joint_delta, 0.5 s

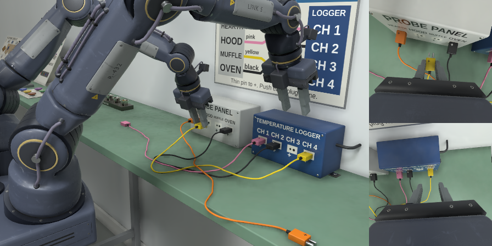R joints 38 24 34 77 -34 58 -1, 574 -396 196, 41 0 -91, 0 -100 0, 42. L joints -35 54 -1 74 -42 51 64, 580 -63 82, 40 6 -91, 12 -99 -1, 24. Torso joints 514. Base. Camera -158 -859 406, 62 73 -29, 76 -65 0

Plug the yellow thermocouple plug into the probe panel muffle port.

R501500500500501500499500 L537527522466495471414476 B500500500
